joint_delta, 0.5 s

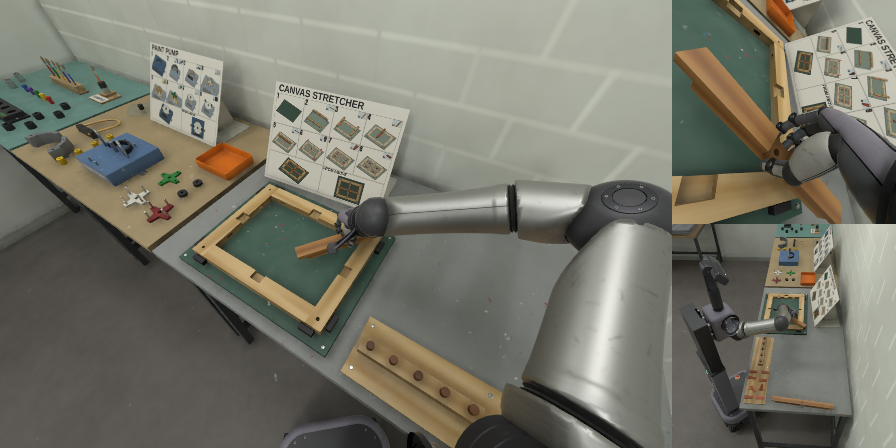R joints 118 45 49 114 -122 -45 72, 520 -98 69, 2 -3 -100, 97 22 1, 24, tips 14 19 104, 25 55 105, 3 56 105, -11 56 102. Torso joints 774. Base. Head -8 49. Camera 128 -13 585, 65 -9 -76, -14 -99 0

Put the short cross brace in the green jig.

R432324539305762743056485t503539481i492479491m501489495r500494498 B500500500
